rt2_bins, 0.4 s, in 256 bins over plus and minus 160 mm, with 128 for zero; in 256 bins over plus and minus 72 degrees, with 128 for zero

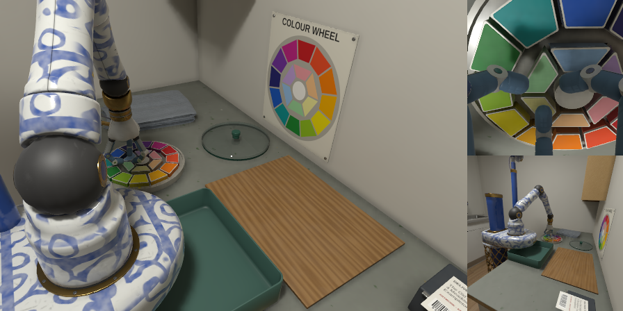R 232 422 49, 0 0 -100, 99 13 0, 33, tips 0 -26 132, 22 11 133, -21 11 133. Base. Camera 71 -413 614, 45 69 -56, 85 -53 3

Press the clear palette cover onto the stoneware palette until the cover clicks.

0 128 128 136 128 128 128 185 128 128 128 127 129 128 129 129 128 128 128 128
